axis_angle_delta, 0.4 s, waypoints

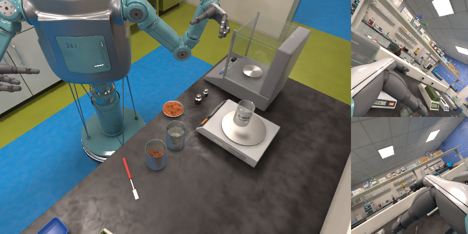R 495 -78 306, 9 99 -10, 93 -5 37, 96, tips 15 -12 123, 21 106 124, 4 106 125. L 300 492 340, 74 -66 -12, -67 -74 -2, 96, tips 15 12 123, 21 -106 124, 4 -106 125. Camera 1074 281 780, -64 10 -76, 11 99 4

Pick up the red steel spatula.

left gripper: 8.5; index: -0.4 0.0 0.0; middle: 0.0 4.4 -1.5
